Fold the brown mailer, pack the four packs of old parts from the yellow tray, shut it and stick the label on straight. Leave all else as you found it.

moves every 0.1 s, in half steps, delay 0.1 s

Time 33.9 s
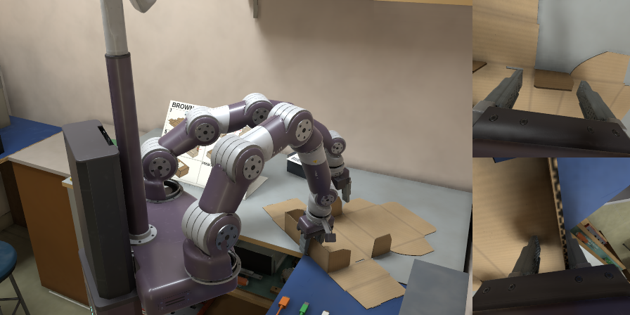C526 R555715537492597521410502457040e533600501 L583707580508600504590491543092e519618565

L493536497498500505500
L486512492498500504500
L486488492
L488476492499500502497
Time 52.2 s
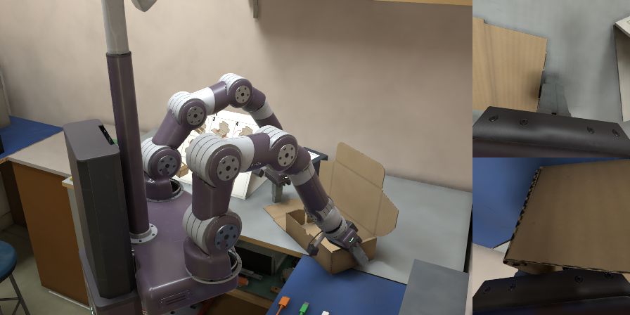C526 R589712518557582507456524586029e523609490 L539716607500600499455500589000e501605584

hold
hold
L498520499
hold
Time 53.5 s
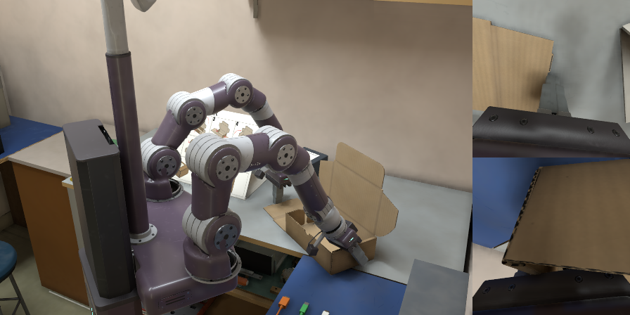C526 R589712518557582507456524586029e522609489 L539715605500600500454500589000e501604582

L510458478
L513460475
L516464470
L518468464
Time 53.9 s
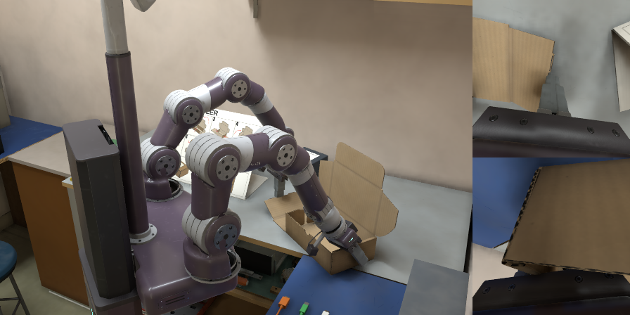C526 R589712518557582507456524587029e523609489 L541705601500600500455500589000e499597578

L520476461
L523486458
L525498454
L523506458
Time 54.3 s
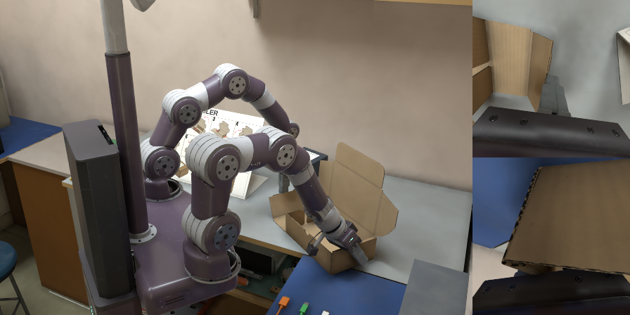C526 R589712518557582507456524587029e523609489 L544700595500600500455500589000e499595574

L521518472
L519524487
L517498486
L516466479501500498514
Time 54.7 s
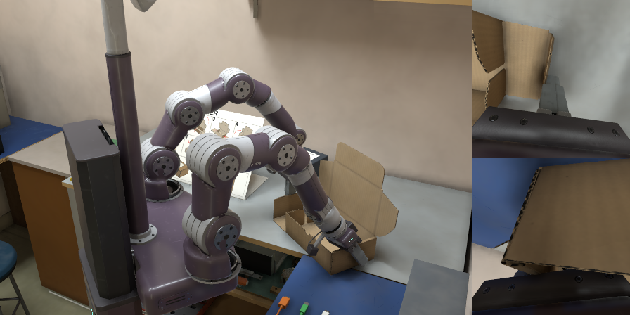C526 R589712518557582507456524587029e522609490 L548703589500600499455500589000e502598571

L517454471
L521456463500500500524
L525466459
L527478453500500500518
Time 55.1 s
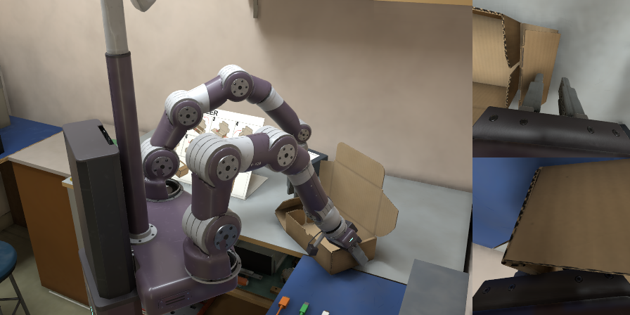C526 R589712518557582507456524587029e523609490 L552694582500600500454500589033e501594566

L527494449
L527506449501500498503
L526518450
L524524456498500499500
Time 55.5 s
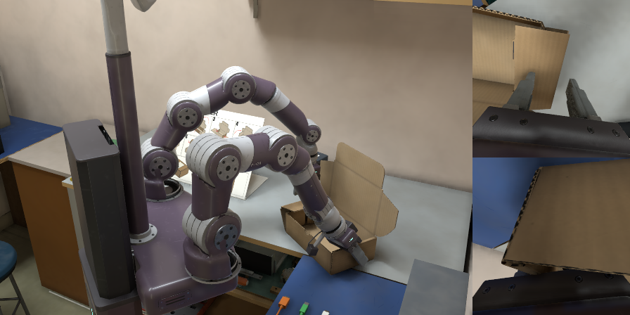C526 R589712518557582506456524587029e523609490 L558694571500600500454500589054e505595560

L514518473
hold
hold
hold
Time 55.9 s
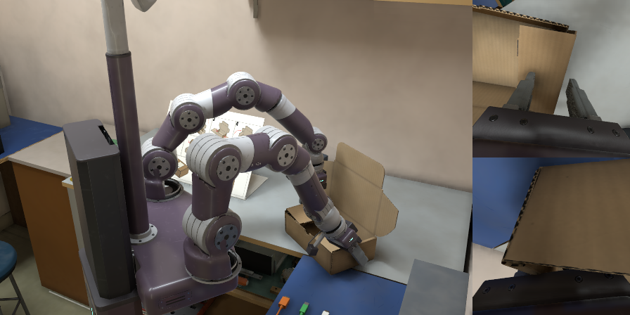C526 R589712518558582506456524587029e522609490 L560697567500600500454500589054e506597559

hold
L502510495507500503504
L506520492515500505500
L508524492519502502500
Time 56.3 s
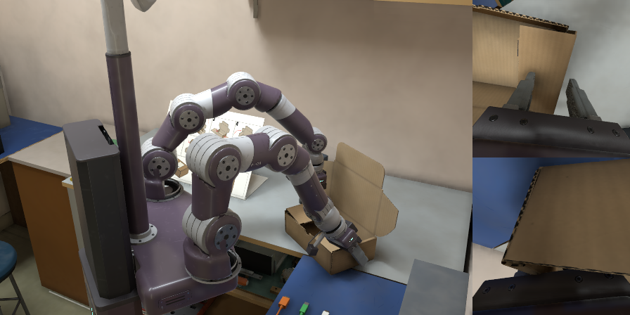C526 R589712518557582506456524587029e523609490 L560697566500600501454499589058e507598558

L506522496519502496500
L504520502519502491500
L502518505519504491500
L500518509519504491500
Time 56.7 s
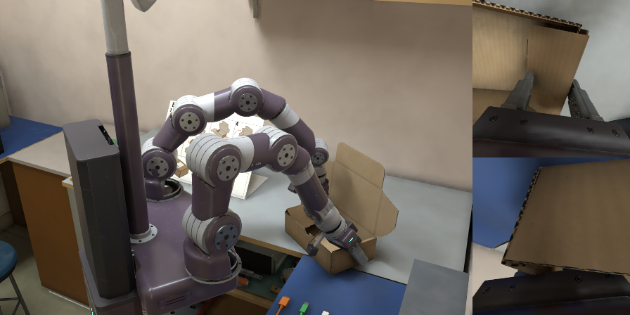C526 R589712518558582506456524587029e523609490 L562703566503599517455486588059e509601553

L500516511519502491500
L500514511518504488500
L500512511515504487500
L500508511514504484500
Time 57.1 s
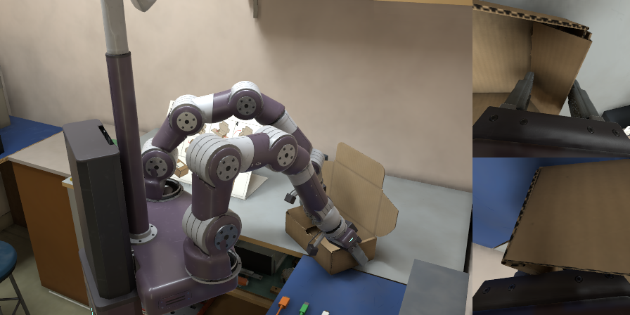C526 R589712518558582506456524587029e523609490 L562706568512595530456478587058e508602550

L500508511512506483500
L499508513512506483500
L499508513511504485494
L501508513511504485500
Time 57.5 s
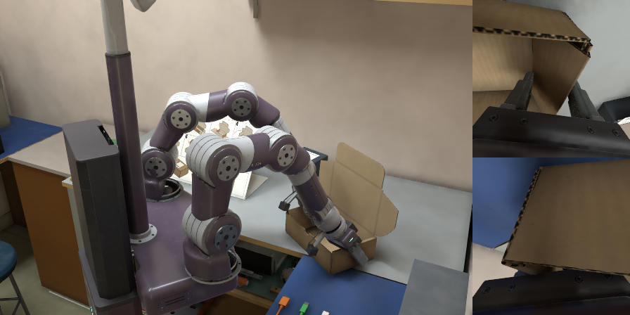C526 R589712518558582506456524587029e523609490 L562707570525589537456477587058e504602549

L501508512512506483493
L500506509510506483500
L500504509509504484473
L501508507509502491500
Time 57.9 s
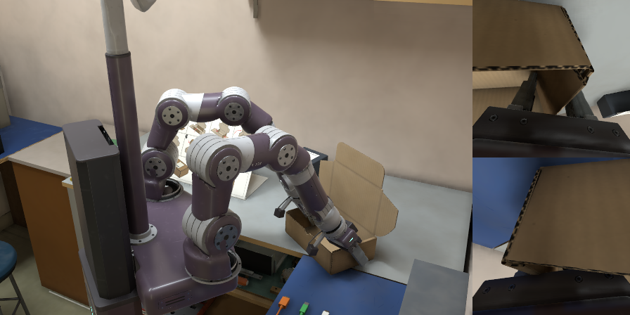C526 R589712518557582506456524587029e523609490 L563708571539583541456477587033e499606548

L500508504
L501506503
L500506504505498502490
hold
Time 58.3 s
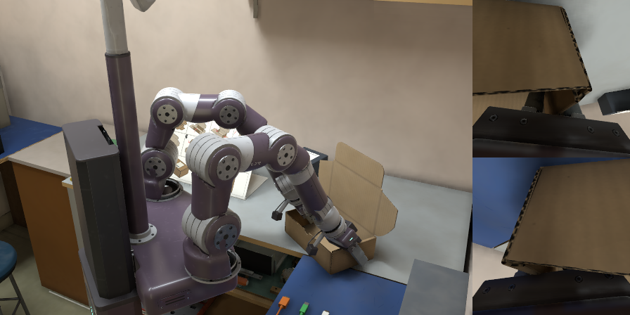C526 R589712518558582506456524587029e523609490 L563709572542581541456478587024e498607548

L500510504507498503497
L500520504
L500524504
hold
